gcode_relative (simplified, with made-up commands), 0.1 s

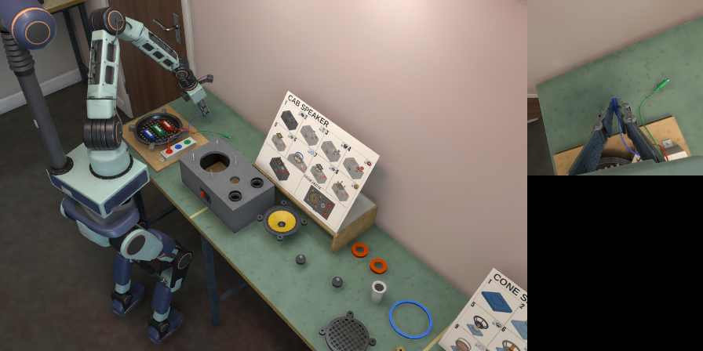R 553 23 69, 33 -7 -94, -34 -94 -5, 12. Base. Camera -745 -1190 1532, 56 40 -72, 58 -81 1

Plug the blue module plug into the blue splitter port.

G91 G1 X-4.3 Y-1.3 Z6.3 A2.0 B3.8 C-1.1 S0.3
